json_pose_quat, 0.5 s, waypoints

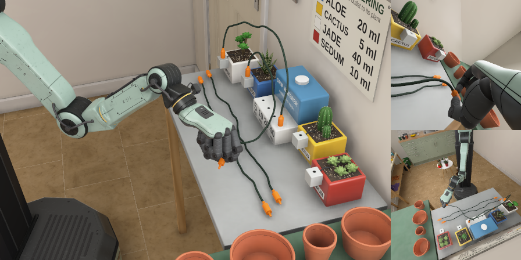R 740 -245 92, 17 -32 -93, 82 -48 32, 2, tips 22 41 129, 24 70 131, 8 54 76, -13 52 67. Camera 792 -1160 907, -10 79 -61, 99 9 -5
{"arm": {"position": [0.740, -0.245, 0.092], "rotation": [0.184, 0.862, 0.473, 0.000], "gripper": 0.002, "thumb": [0.022, 0.041, 0.129], "index": [0.024, 0.070, 0.131], "middle": [0.008, 0.054, 0.076], "ring": [-0.013, 0.052, 0.067]}}

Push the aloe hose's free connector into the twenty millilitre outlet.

{"arm": {"position": [0.736, -0.166, 0.130], "rotation": [0.131, 0.933, 0.279, 0.187], "gripper": 0.000, "thumb": [0.026, 0.063, 0.117], "index": [0.029, 0.049, 0.118], "middle": [0.008, 0.053, 0.076]}}
